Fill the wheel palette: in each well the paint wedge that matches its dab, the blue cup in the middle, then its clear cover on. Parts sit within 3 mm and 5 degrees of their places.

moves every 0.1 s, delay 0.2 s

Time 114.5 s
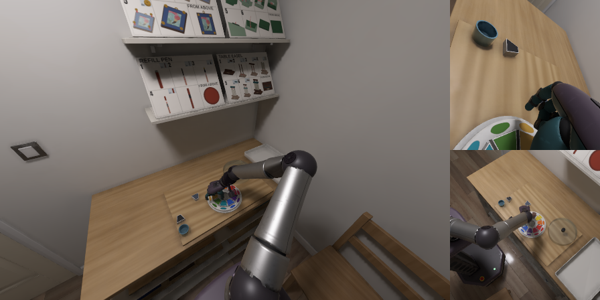C536 R487688383500600501400500503047t515504624i515590625m506543574r490540566l479540559e560576339

R462501457473540511500
R463501456474540514500
R465502456477539516500
R467502457479537518500
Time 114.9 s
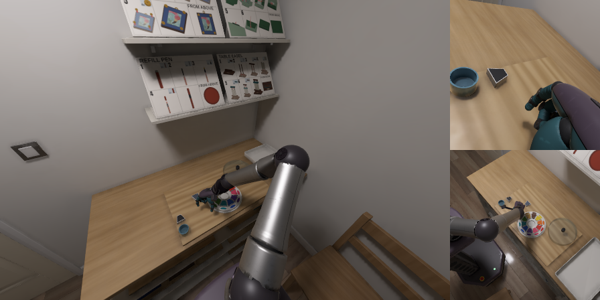C536 R474688368485595473412500547047t515504624i515590625m506543574r490540566l479540559e559576339

R472502462484532516500
R478502470488525514500
R484502479493517510500
R489502486496511506500
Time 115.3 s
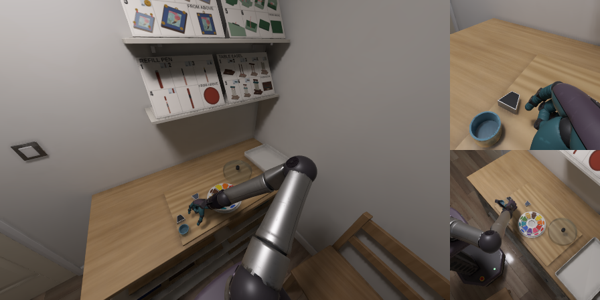C536 R462689355456582464438500578047t515504624i515590625m506543574r490540566l479540559e573594340

R494502492
hold
R499500498500500501500
hold
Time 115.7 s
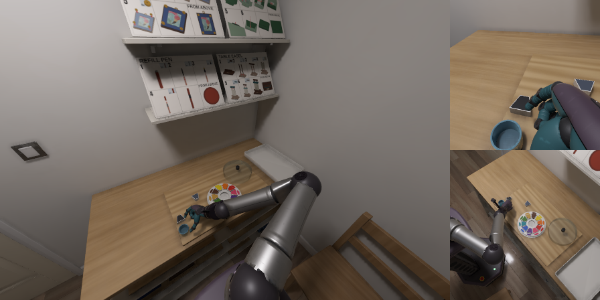C536 R458689350446577466448501585047t515504624i515590625m506543574r490540566l479540559e578605340

hold
hold
R497504497t500505500i500494500
R494508494
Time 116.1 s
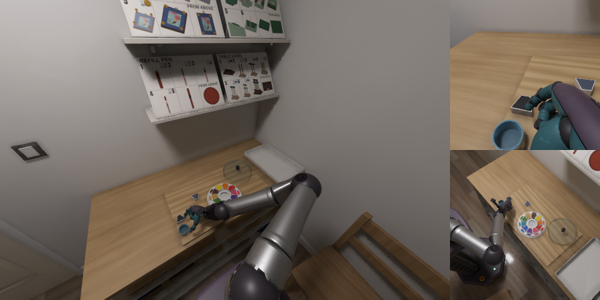C536 R458689350445577466448500585047t515504624i515590625m506543574r490540566l479540559e578606340

R490514492t500505500i500494500
R488517491t500505500i500494500
R489516491t500504500i500495500
R491512493t500504500i500495500
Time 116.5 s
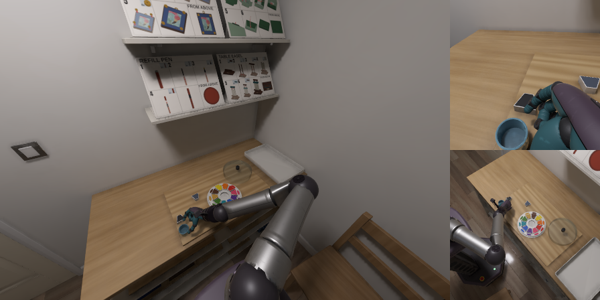C536 R456693348445577466448500585038t515510624i515582625m506543574r490540566l479540559e577612342

Rt500503500i500495500
Rt500504500i500495500
Ri500495500
Ri501496500
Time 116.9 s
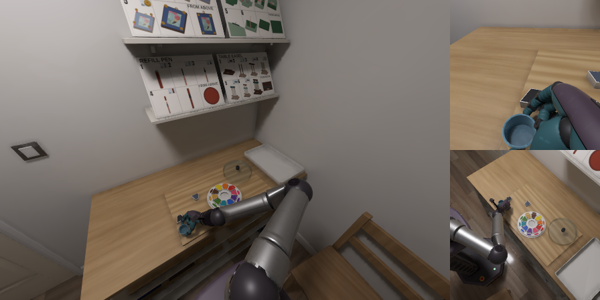C536 R453696347445577466448500585031t515514624i515577625m506543574r490540566l479540559e576617343

Rt501510499i501490499m500500497r500500498l500500498
R500499499t501517498i502484497r500500497
R500490499i502483497m500500497l501500497
R503480501t501519497i502482496m500500497r500500497
R514472513i502482496m500500497r500500497l501501498
R529470528t502519497m500500497l501501498
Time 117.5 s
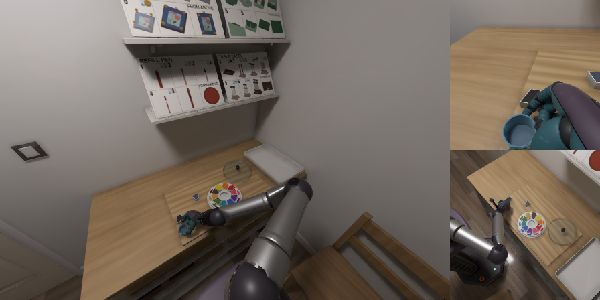C536 R453694347445577466448500585029t515515624i515575625m506543571r490540563l479540556e575614343

R543477544m500500497r500500497l500500498
R551487553m500500497l500500498
R556495557
R558498559m500500497r500501498l500501498
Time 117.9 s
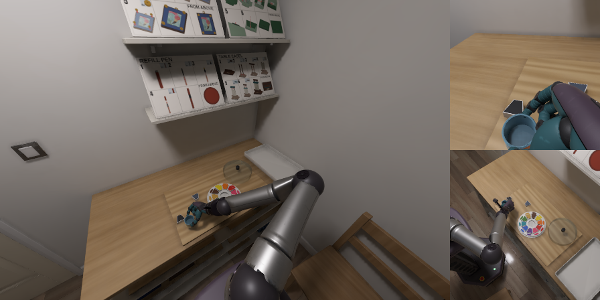C536 R465686359445577467448500585029t515515624i515575625m506544567r490540559l479540554e579597337

R558499559e501481490
R557499558e497487496
R557499558m500501499r499501499l500501499e495493501
R556500557e495501505
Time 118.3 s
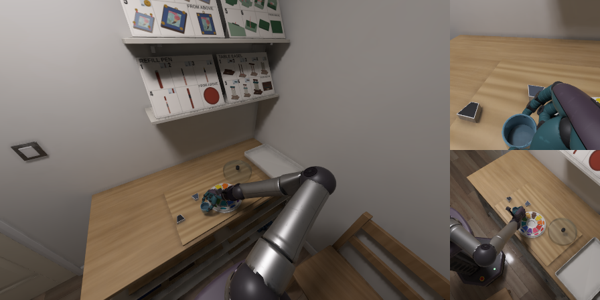C536 R483686379445577466448500585029t515515624i515575625m506544564r490541557l479541552e579590333

R552502552e496507507
R545505545r500501499e496511509
R532509531
R520511519
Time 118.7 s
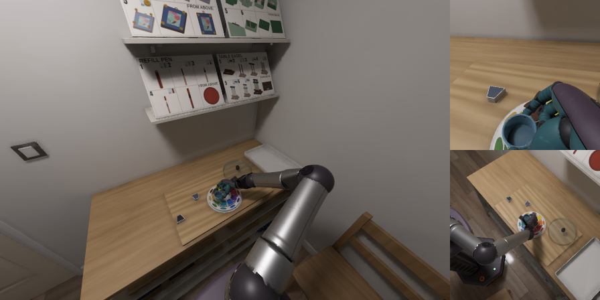C536 R500687397445576466448500585030t515515624i515575625m506545563r490542557l478542551e578591334

R509509508
hold
hold
hold
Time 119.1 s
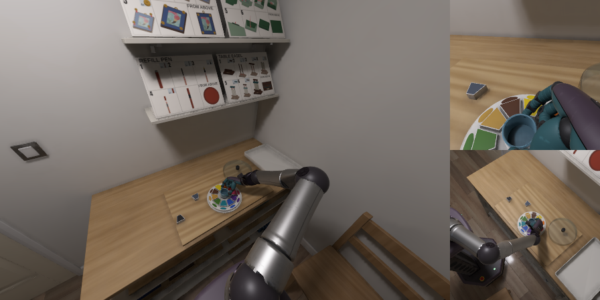C536 R505690402445576466448500585030t515515624i515575625m506545563r490542556l478542551e578595336

hold
R500501500
R500502500
R499504500
R499505499
R499506499
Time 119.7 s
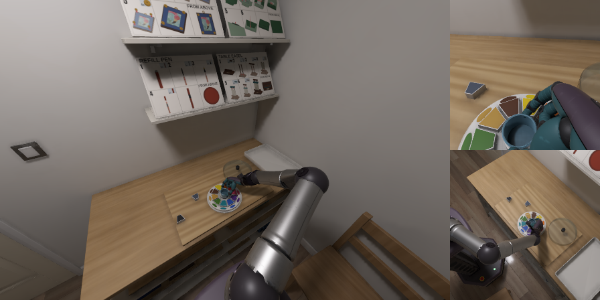C536 R505690402445577466448500585030t515515624i515575625m506545563r490542556l478542551e578595336

R500506499
R500506499
R500506499
R499499499
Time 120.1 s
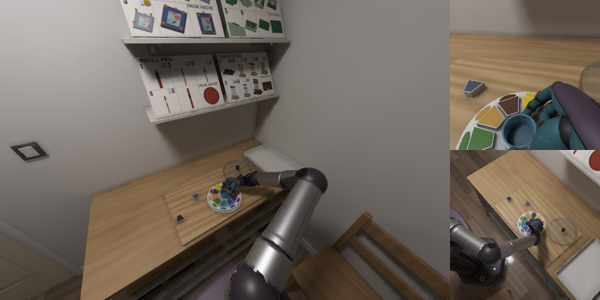C536 R505692402445577466448500585030t515515624i515575625m506545563r490542556l478542551e578597337

hold
R498497498
hold
hold
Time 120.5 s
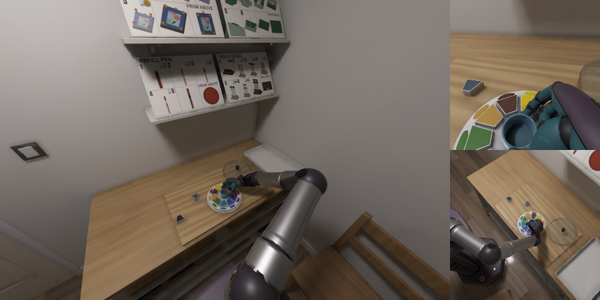C536 R505693402445577466448500585030t515514624i515574625m506545563r490542556l478542551e578597337

hold
hold
R499498498502500497500
R499497497503500494500
R499498497
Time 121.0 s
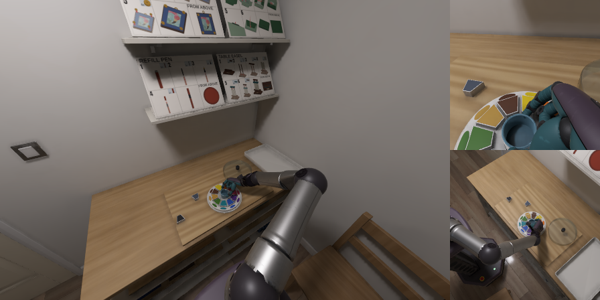C536 R505692402445577466448500585030t515514624i515574625m506545563r490542556l478542551e578597337

R499501497
R500503498
R500504499
R500503499
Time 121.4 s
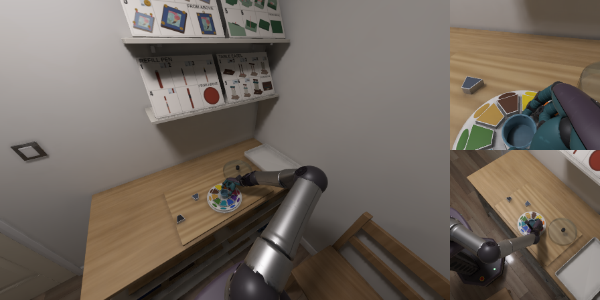C536 R505693402449580468448501585030t515514624i515574625m506545563r490542556l478542551e577594337

hold
hold
hold
hold
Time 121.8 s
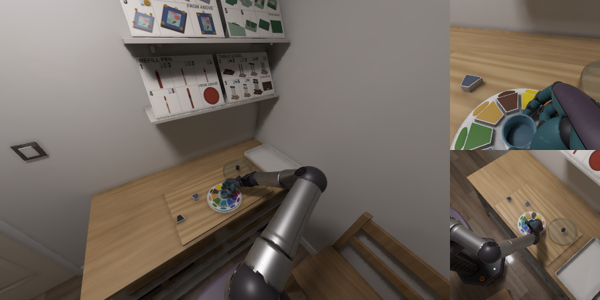C536 R505694402449580468448501585030t515514624i515574625m506545563r490542556l478542551e577595337

Rt501516498i501487498
Rt500506499i500495499
R500498499t500499500i500501500
R500496499t500497500i500503500
R500488499t500495500i500504500
R501478501500502500500t500492500i500510500m500499504r500498503l500500502
R509467512500510501500t500495500m500499507r500498506l500498505
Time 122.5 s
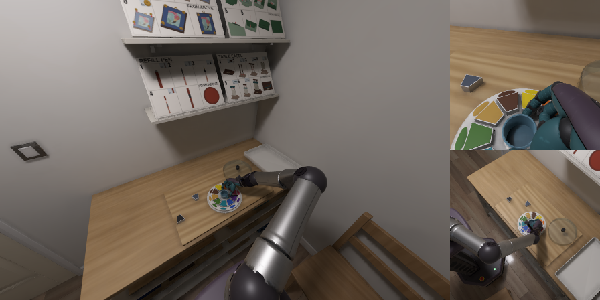C536 R505693402449580468448501585034t515512624i515577625m506545563r490542556l478542551e577594337

R519463526499520502500t500498500i500506500m500498507r500500505l500499503
R531471542499532503500m500500506r500500503l501498505
R538483553499540505500m500500504r500500502
R543494560500546506500m500501503r500500502
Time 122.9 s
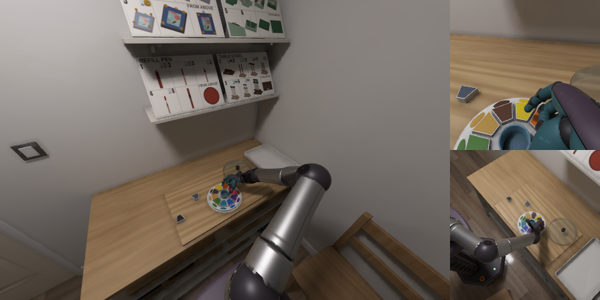C536 R509684407445579475459501591043t515507624i515586625m506543570r490541561l478541555e577587333

R545498562501548506500r500500502l500500502
R544500562501549506500r500500502
R542500559502548505500m500500501r500500502l500500501
R537501553502543505500r500500502
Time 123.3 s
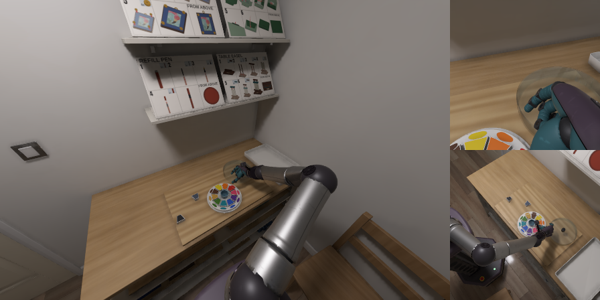C536 R521681428435575505508500600043t515507624i515586625m506544574r490541564l479539559e580591332

R531502545502537504500
R521503534502527502500
R511503523501518501500
R504502512501510500500
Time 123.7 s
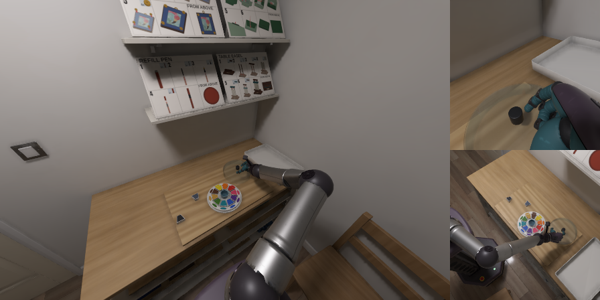C536 R534681447440572536552501585043t515507624i515586625m506543574r490541566l478539559e580599336

hold
R500500501
hold
hold
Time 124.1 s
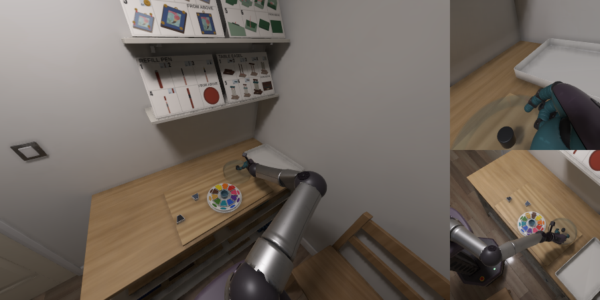C536 R536682452445571544562500578043t515507624i515586625m506543574r490541566l478539559e579601337

hold
R495503501t500504500i500494500
R491508503
R485514506t500504500i500494500
R483517508t500504500i500495500
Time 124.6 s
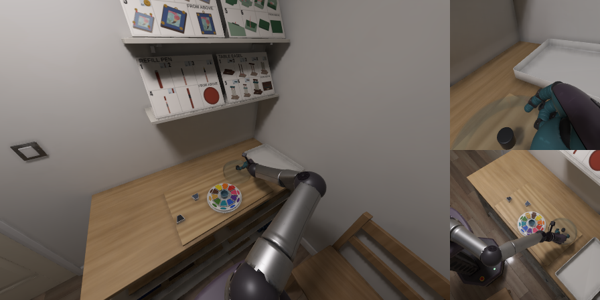C536 R535683452445571544562500578040t515509624i515583625m506543574r490541566l478539559e578603338

R485516507t500504500i500495500e494522510
R489511506i500495500e495518508
R494506503t500504500i500495500e498512504
Rt500504500i500495500e499507502
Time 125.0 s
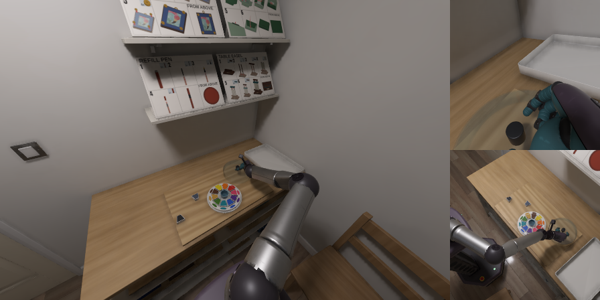C536 R530688455445571544562500578032t515513624i515577625m506543574r490541566l478539559e576609341

R498500499t500504500i500495500
Rt500504500i500496500
Rt500504500i500495500
Rt500505500i500495500
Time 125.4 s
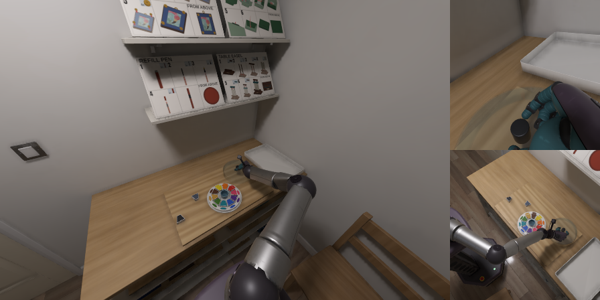C536 R529689456445571544562500578025t515518624i515571625m506543574r490541566l478539559e576611342

Rt500505500i500495500
Rt500505500i500495500
Rt500505500i500495500
Rt500505500i499500500
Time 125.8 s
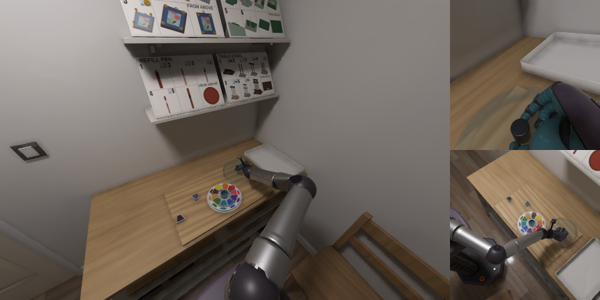C536 R529689456445571544562500578017t515523624i515566625m506543574r490541566l478539559e576611342

Rt500505500i500501500
Rt500505499i501492498m500500499r500500499
Rt501511497i503484496m500500497r500500497l501500498
R500498499t501516495i503479493
R500491499i503481494m500500497r500500497l501500497
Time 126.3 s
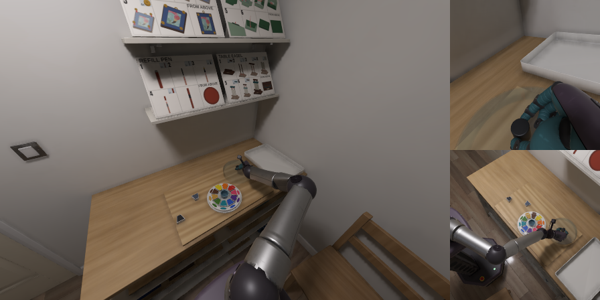C536 R529689456445571544562500578013t515527625i515566626m506544574r490541566l478539559e576611342

R499481497t501518495m500500497r500500497
R495466489t502518495i503482494m500500497l501500498
R490459477m500500497r500500497l500500498
R483464460
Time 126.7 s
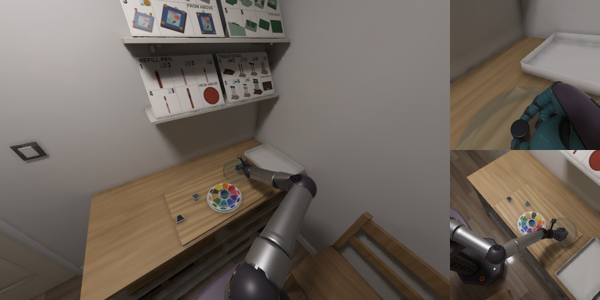C536 R529686455445571544562500578012t514527624i516563625m506544570r490540562l479539556e576606341

R478477446t503518495m500500497r500500497l500500498
R473489437
R471495434m500500497r500501498l500501498e524499476
R470498433
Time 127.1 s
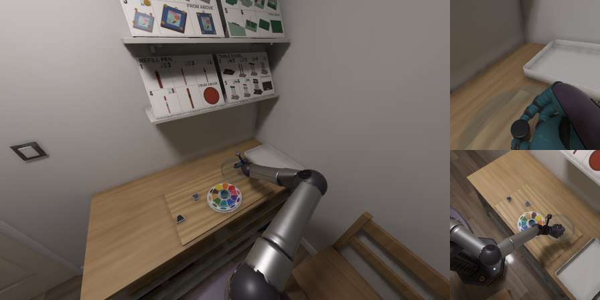C536 R524676443445571544563500578012t514527624i516563625m506544567r490540559l479539554e582598334

R471499433500499501500t504518495m500501497r500501498l500501498
R471500433
R471502434e511506489
R474508441500499500500r499502499l500501499e508514495
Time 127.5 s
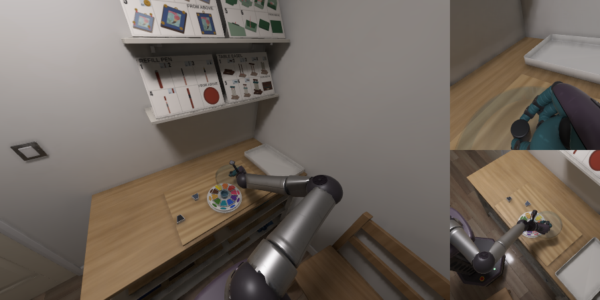C536 R515676422445571544563500578012t515527624i516563625m507544564r490541557l478541552e588598328

R478513451
R486517468
R492517482
R496512492
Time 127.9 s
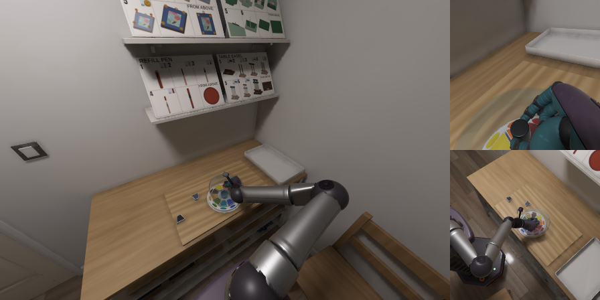C536 R507679403445571544562500578013t516527624i515563625m507545563r490543556l478542551e590603327

hold
hold
hold
R500499499
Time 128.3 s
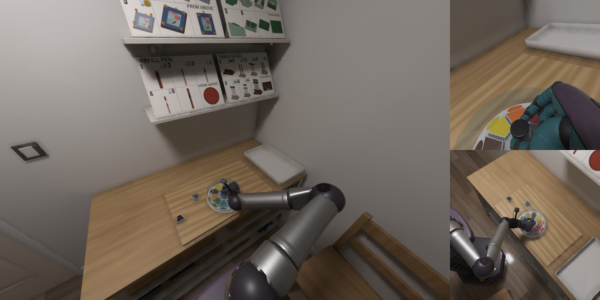C536 R505683400445571544562500579013t516527624i515563625m507545563r490543556l478542551e590606328

hold
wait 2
R500500499500500499500
R501502500
R501504500
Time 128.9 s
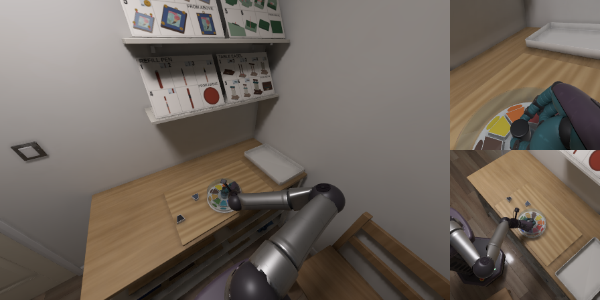C536 R505683400444571543562500579013t516527624i515563625m507545563r490543556l478542551e590606328

R501505500500500499500
R500506499
R500506499
R500506498
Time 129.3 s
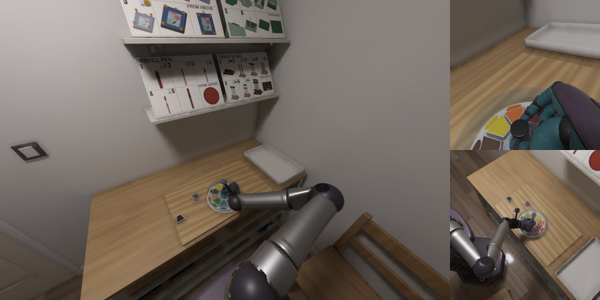C536 R506685401445572543562499579013t516527624i515563625m507545563r490543556l478542551e590607328

R500506499
hold
hold
hold
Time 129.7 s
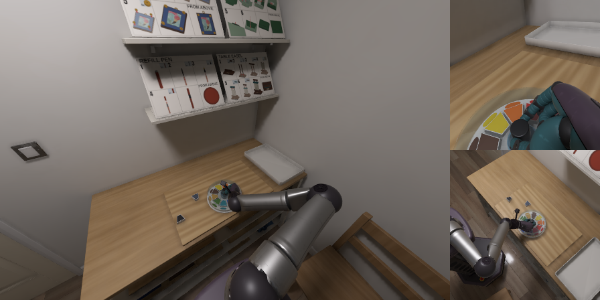C536 R506687401446572543562499579013t516527624i515563625m507545563r490543556l478542551e589609329

R500499498t501518494
hold
hold
hold
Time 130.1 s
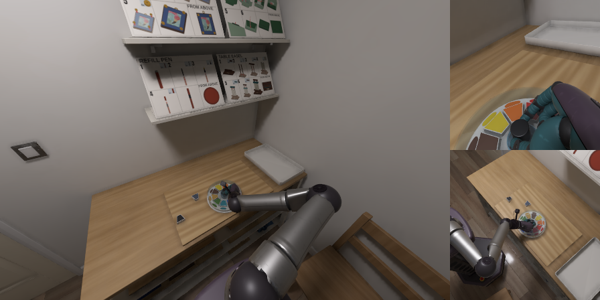C536 R506688401446572543562499579012t515527624i515563625m507545563r490543556l478542551e589609329

Rt501514497i502487496
R500498499t500505499i500495499
Rt500499500i500501500
R500496499t500497500i500503500
R501491497t500495500i500505500
R505484495t500486500i500516500m500499505r500498504l500499504e504489491
R513475488t500490500i500513500m500499506r500499504l500499503
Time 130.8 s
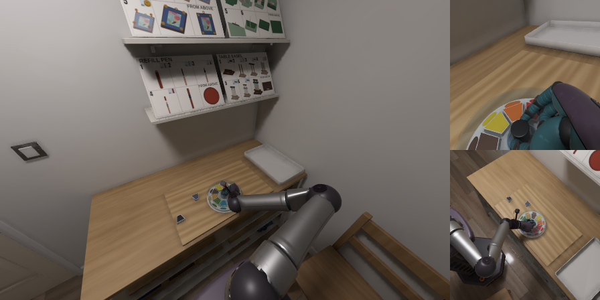C536 R506687401446572543562499579016t515524624i515566626m507545563r490543556l478542551e590608329

R522467481t500494500m500500507r500498507l501498506
R530461474m500500506l500500503
R533459471m500500505r500500504l500501503
R532462472r500500502l500500502e513457444
